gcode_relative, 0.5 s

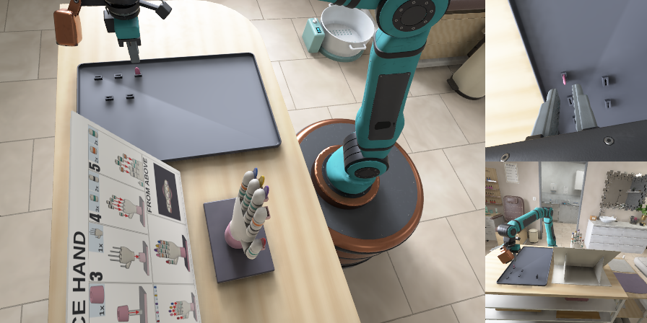R 749 -252 85, 0 0 -100, 4 100 0, 18. Camera 723 382 692, -23 -42 -88, -96 26 12

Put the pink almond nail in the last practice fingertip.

G91 G1 X0.5 Y-0.2 Z-8.6
